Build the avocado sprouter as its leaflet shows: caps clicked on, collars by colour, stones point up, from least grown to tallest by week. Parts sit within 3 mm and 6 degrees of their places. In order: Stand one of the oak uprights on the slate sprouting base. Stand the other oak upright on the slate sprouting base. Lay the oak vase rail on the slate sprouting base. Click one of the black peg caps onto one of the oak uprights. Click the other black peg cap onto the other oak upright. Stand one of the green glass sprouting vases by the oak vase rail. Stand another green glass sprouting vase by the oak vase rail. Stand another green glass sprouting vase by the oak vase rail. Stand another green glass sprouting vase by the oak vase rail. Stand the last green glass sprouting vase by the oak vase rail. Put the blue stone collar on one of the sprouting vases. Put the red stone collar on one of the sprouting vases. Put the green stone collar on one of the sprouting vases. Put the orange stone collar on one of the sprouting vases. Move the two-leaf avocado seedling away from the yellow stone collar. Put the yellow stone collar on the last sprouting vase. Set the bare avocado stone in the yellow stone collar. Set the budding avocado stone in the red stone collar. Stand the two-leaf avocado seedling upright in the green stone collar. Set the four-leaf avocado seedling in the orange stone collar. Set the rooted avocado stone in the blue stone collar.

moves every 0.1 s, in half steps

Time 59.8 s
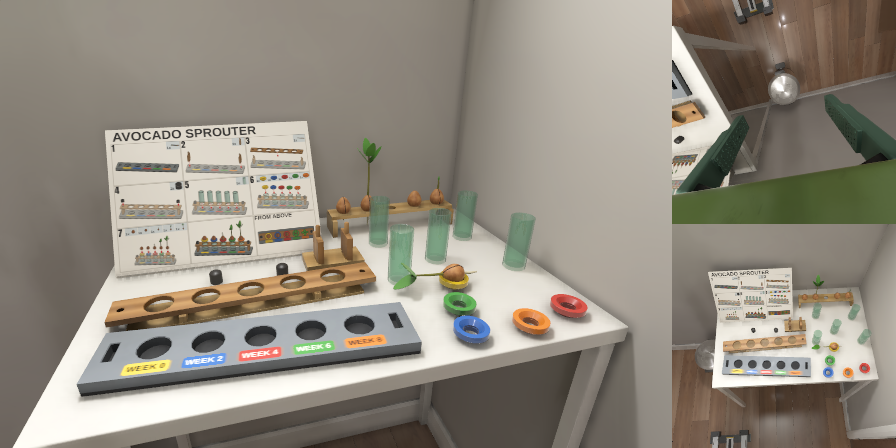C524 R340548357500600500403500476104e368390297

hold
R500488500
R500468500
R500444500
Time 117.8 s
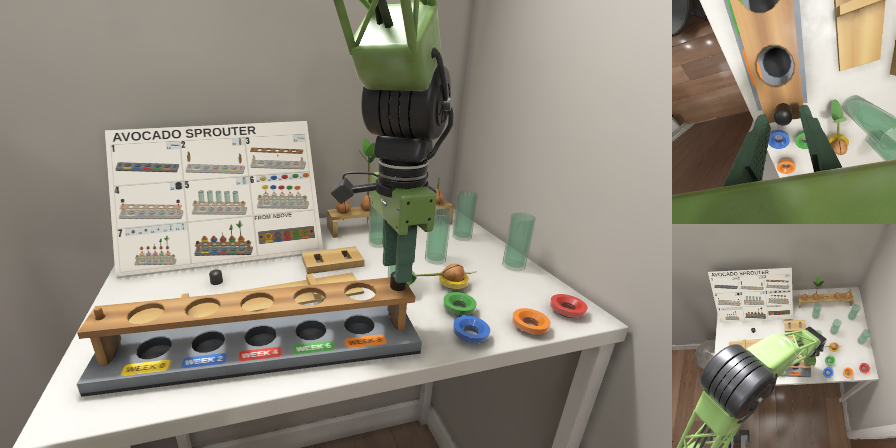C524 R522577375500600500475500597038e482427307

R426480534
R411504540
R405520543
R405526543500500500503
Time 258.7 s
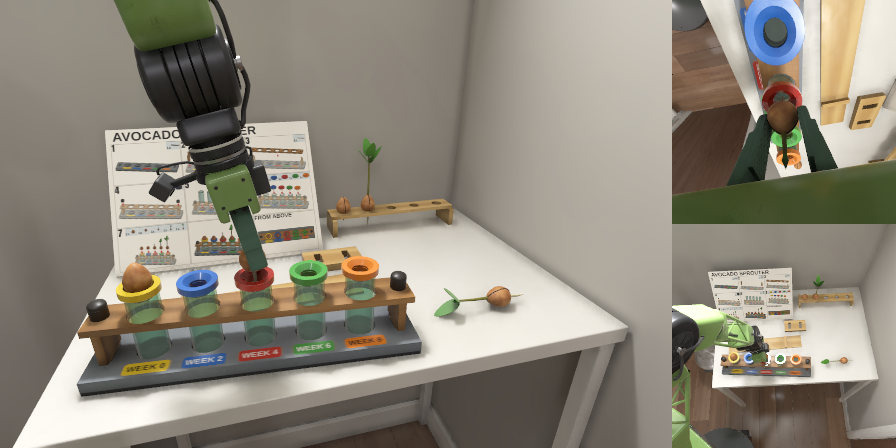C524 R473568366519598507468500595034e446401316

R500526500
R500516500
hold
hold
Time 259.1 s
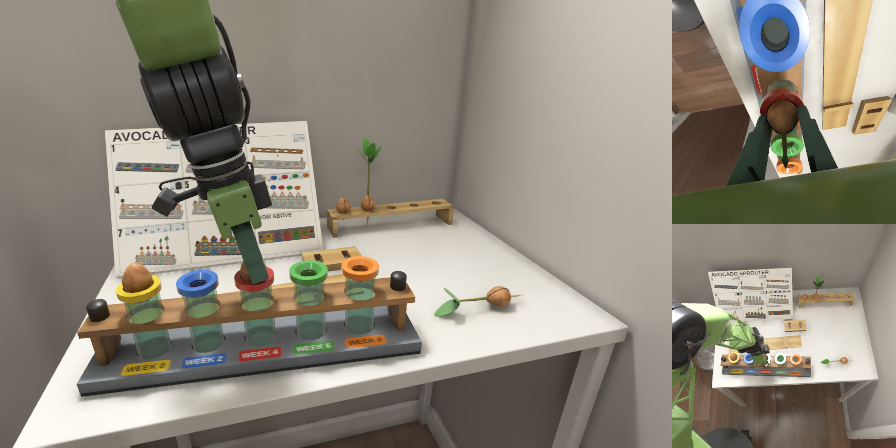C524 R473571366519598507468500595034e447403319

hold
R500502500498500500510
R500500500498500500506
hold
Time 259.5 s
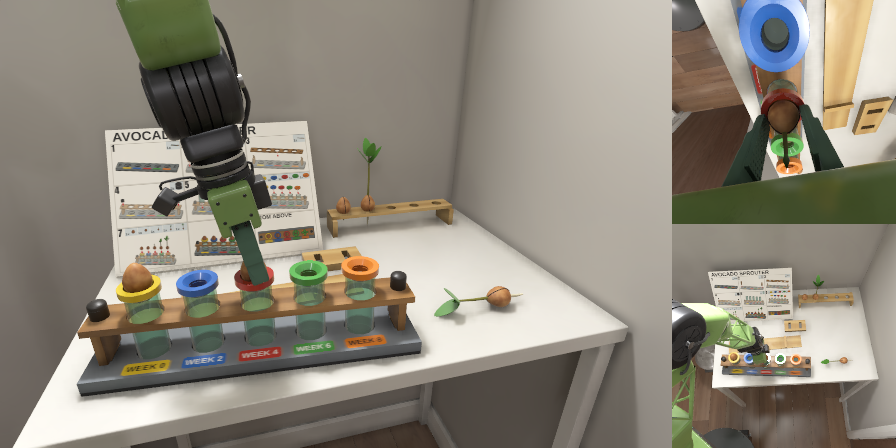C524 R473571366519598506467501595042e447403319

hold
hold
hold
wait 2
R498486498
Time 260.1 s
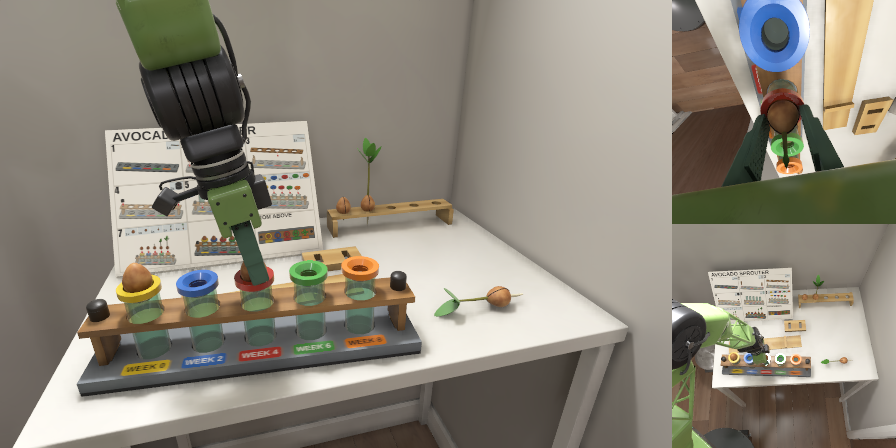C524 R473571366519598506467501595040e447403319

R494470497
R490460497
R492458499
R492450499
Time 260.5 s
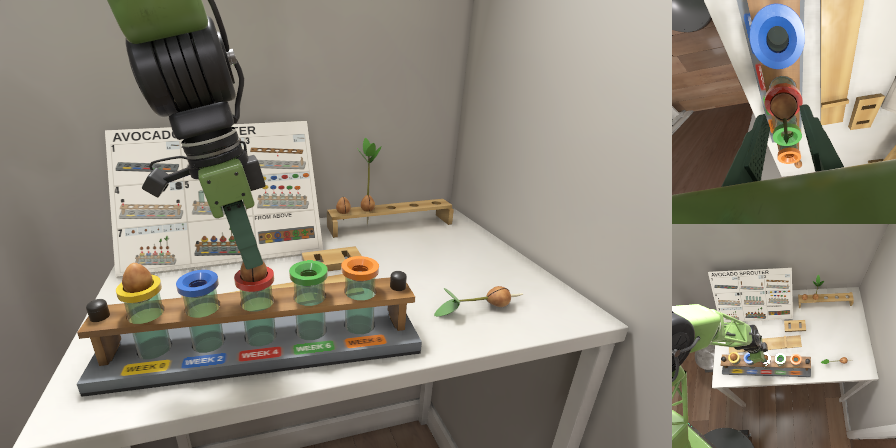C524 R472564366519598506467501595040e443399312

R496444497
R533470507
R578502519
R601524529499502504500
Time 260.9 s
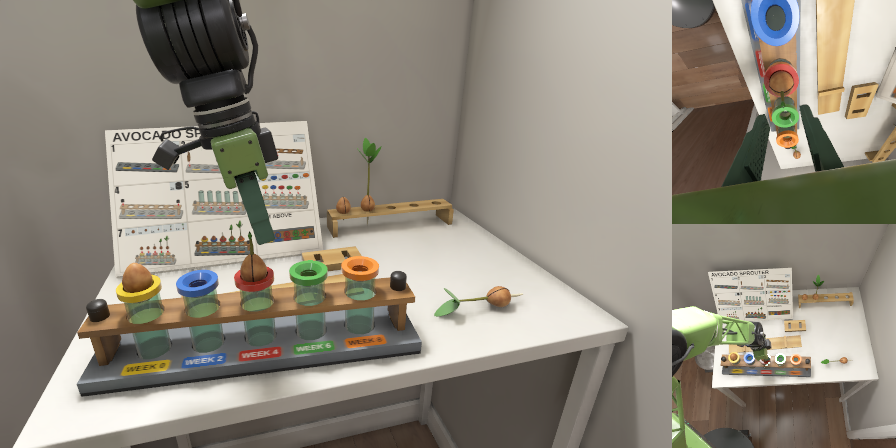C524 R479557368519598506467501595040e446397307

R599524526499502504504
R599524526499502504500
R599526526499502504503
R600526524
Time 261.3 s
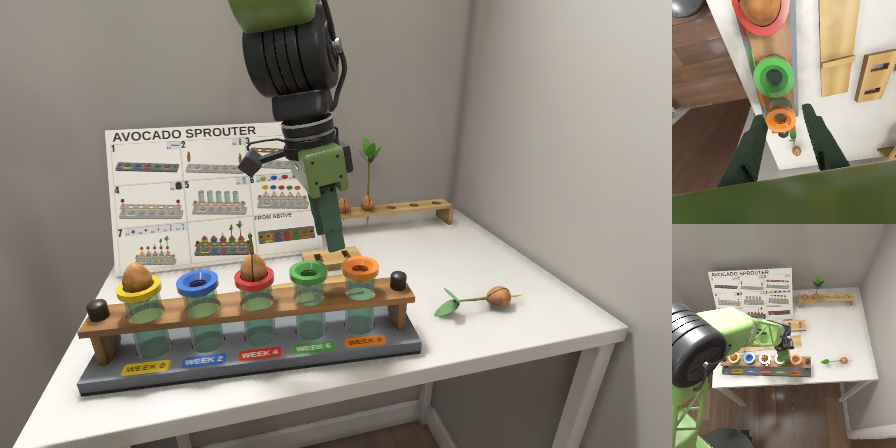C524 R501563373515599505469500595047e461404314

R599526526500500502504
R599526528499500504500
R599526526499502504503
R600526524499502504500
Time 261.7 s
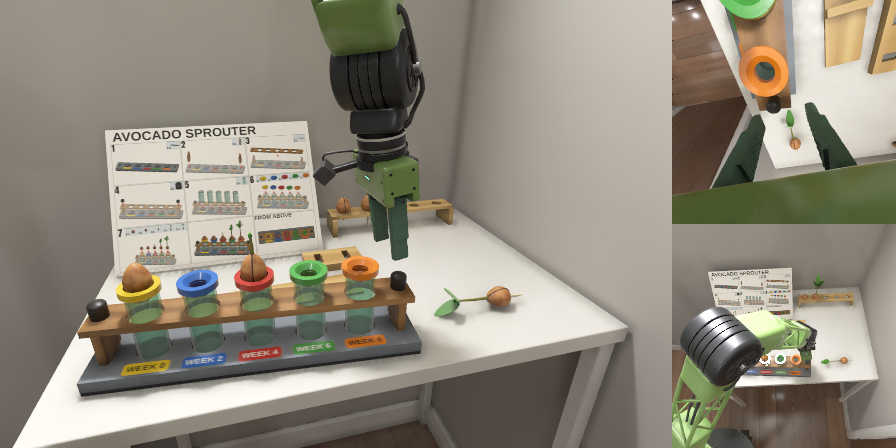C524 R520568378512599504469500595053e476412320

R600526524
R599526526500502502500
R597526526499502504500
R597530526499502504500
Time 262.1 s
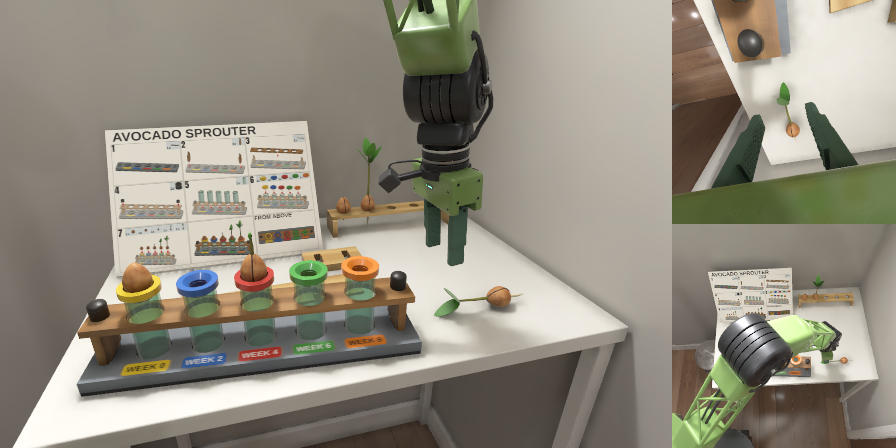C524 R544574384509600503471500596054e492423324

R597534526500500502500
R589542525500500502500
R578552519
R553556514
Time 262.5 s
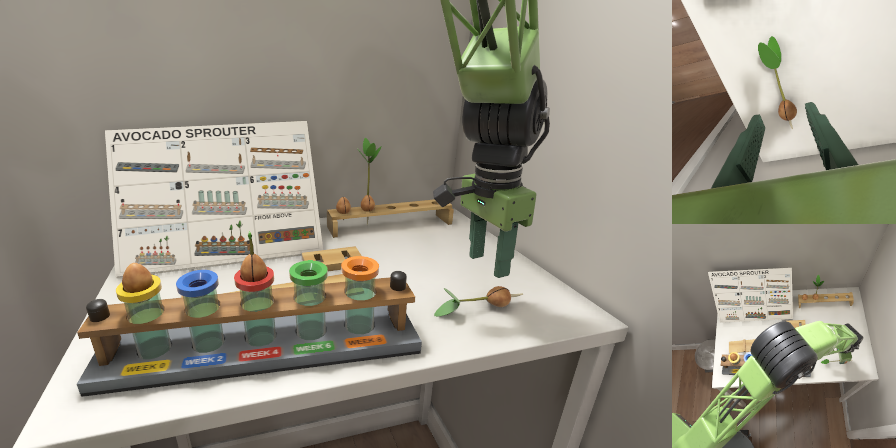C524 R562582389507600502471500596054e506436329

R527548508500500500500
R510528503
R504510501
hold
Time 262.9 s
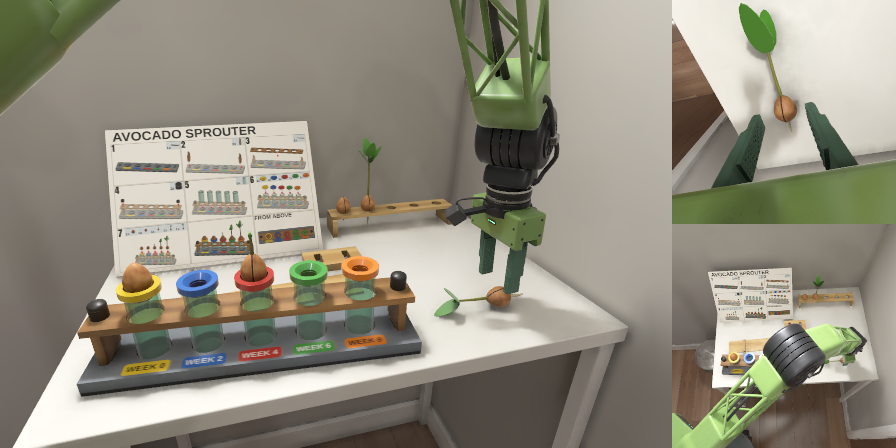C524 R567590390506600502471500596054e510442332

hold
hold
hold
hold
hold
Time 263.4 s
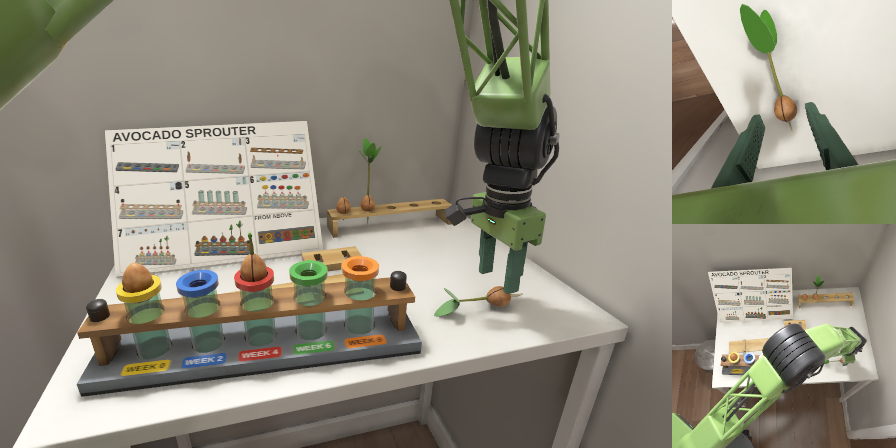C524 R567590390506600502471500596054e510442332

R502514502500502498500
R502530502
R504544503
R504546501
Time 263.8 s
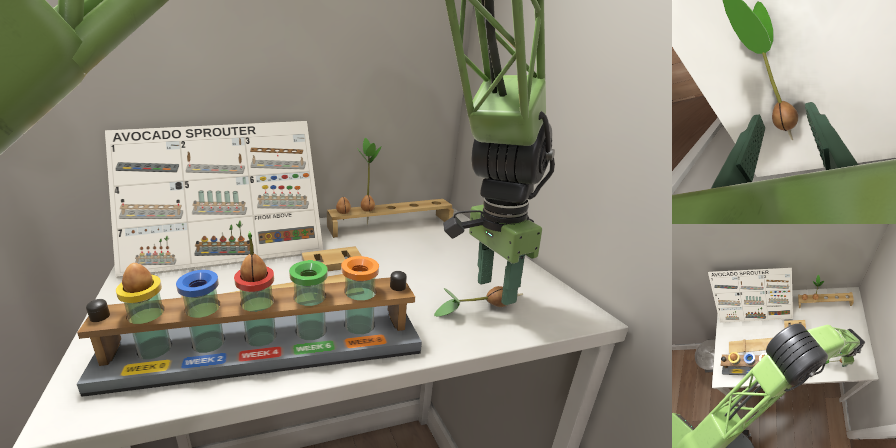C524 R568597390507600502472500596054e512445334

R504538501
R502524500
R500510500
hold
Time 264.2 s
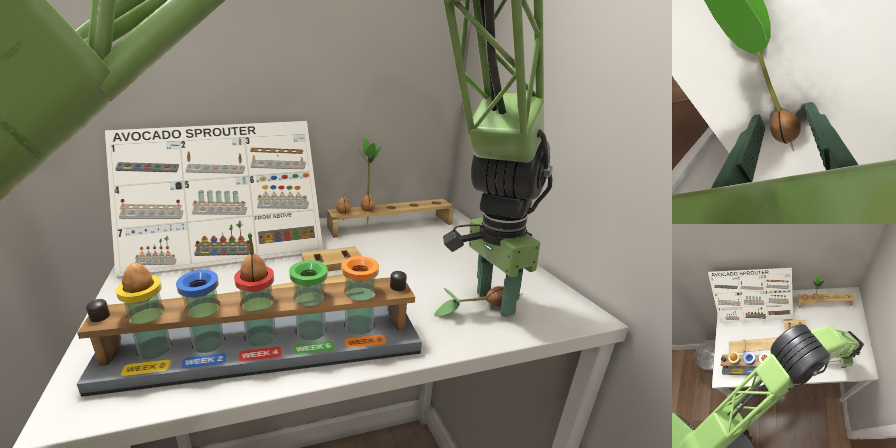C524 R568602391507600502472500596054e514449336

R500500500500500500469
R500500500
hold
hold
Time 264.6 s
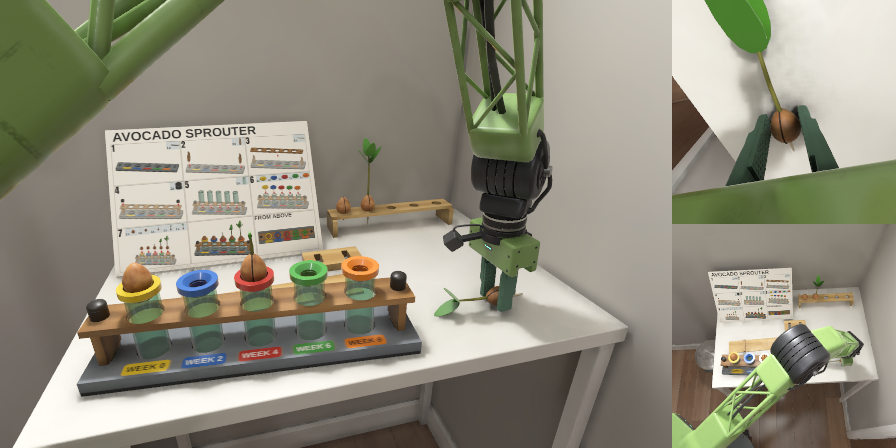C524 R568602391507600502472500596035e514449336

hold
hold
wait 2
R500480500
R500456500
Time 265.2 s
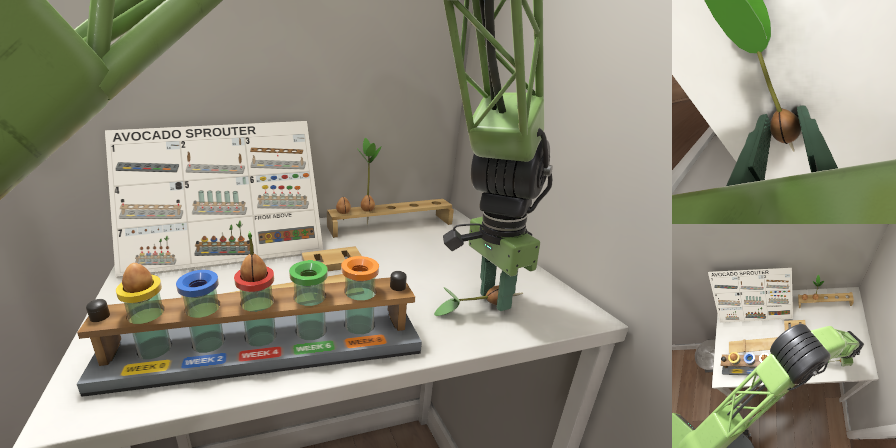C524 R568600391507600502472500596034e513448335

R492434497499494506500
R484424496496488514500
R467420491488476525500
R448424484483464534500
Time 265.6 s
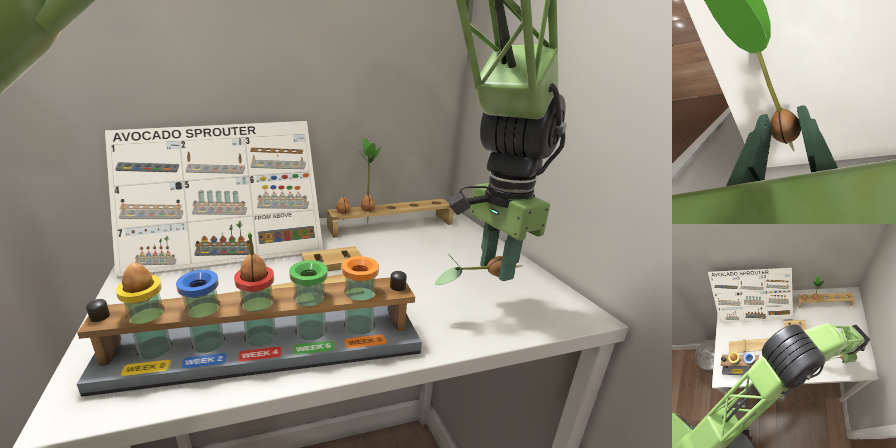C524 R564584389498600499463500593034e509440330

R434432480480458538500
R426442477476458539500
R419454472472458538500
R417462470469458536500
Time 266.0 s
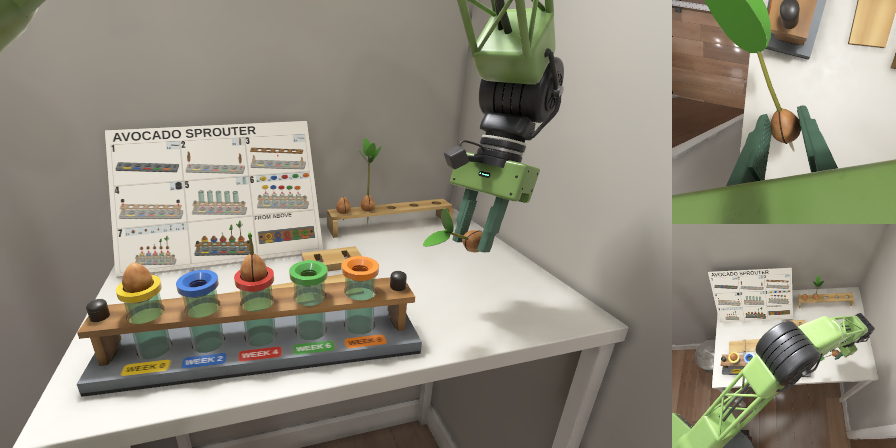C524 R549571385474594478436500577034e506438332

R414464467467456532500
R416466468464456529500
R418466468460458527500
R420466468460458523500
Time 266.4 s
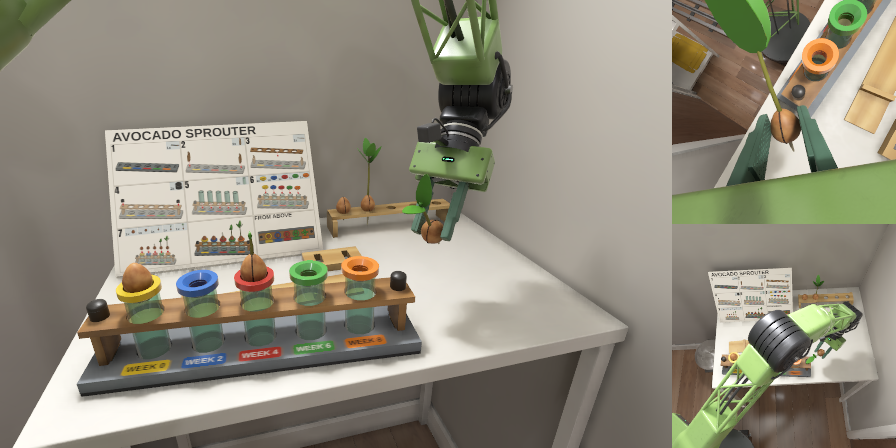C524 R531563378468578447415500552034e498440340

R422466467459456520500
R424464469457456516500
R427464471454458512500
R429462472454458508500
